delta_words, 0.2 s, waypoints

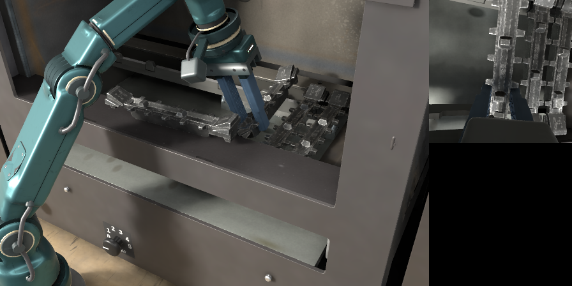R 45 392 615, 32 94 7, 83 -25 -50, 21. Camera 489, -2 57 82, 100 3 0

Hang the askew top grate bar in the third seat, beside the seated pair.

R right 3 down 6 near 2 tipaway 1 tipleft 1 close 21
